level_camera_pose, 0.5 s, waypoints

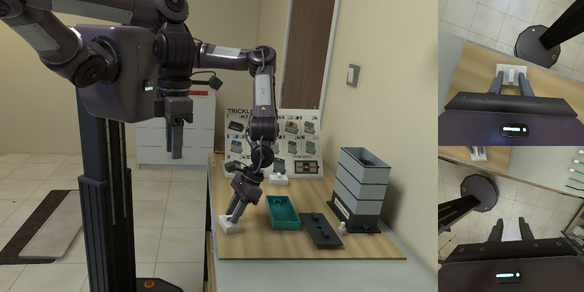R -86 247 658, -1 100 0, 39 0 -92, 34. L 65 531 864, -39 91 -13, -32 0 95, 33. Base. Camera 584, 2 34 94, 100 -5 0
R478562415499600500539500408034 L516633466461591487468500595033 B500500500

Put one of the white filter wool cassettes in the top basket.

L516633466461591487468500595000
